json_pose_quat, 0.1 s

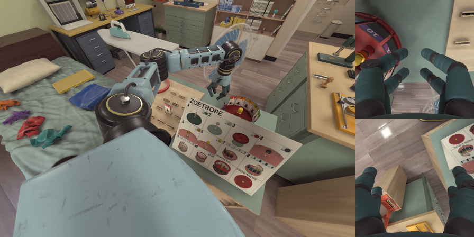R 418 -215 355, 0 0 -100, 0 100 0, 112, tips 19 -66 131, 19 66 131, -19 66 131, -19 -66 131. L 527 369 174, 1 -2 -100, -39 92 -2, 18, tips 18 17 131, 19 -17 131, -19 -17 131, -19 17 131. Base. Head 59 54. Camera 92 63 624, 30 50 -81, 85 -52 0
{"right": {"position": [0.418, -0.215, 0.355], "rotation": [0.001, 0.000, -1.000, 0.001], "gripper": 0.112, "thumb": [0.019, -0.066, 0.131], "index": [0.019, 0.066, 0.131], "middle": [-0.019, 0.066, 0.131], "ring": [-0.019, -0.066, 0.131]}, "left": {"position": [0.527, 0.369, 0.174], "rotation": [0.001, -0.197, 0.980, -0.009], "gripper": 0.018, "thumb": [0.018, 0.017, 0.131], "index": [0.019, -0.017, 0.131], "middle": [-0.019, -0.017, 0.131], "ring": [-0.019, 0.017, 0.131]}, "base": [0.000, 0.000, 0.000], "head": [1.023, 0.942]}

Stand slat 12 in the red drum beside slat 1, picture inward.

{"left": {"position": [0.503, 0.409, 0.166], "rotation": [0.000, -0.080, 0.997, -0.009], "gripper": 0.019, "thumb": [0.018, 0.018, 0.131]}, "head": [1.021, 0.941]}
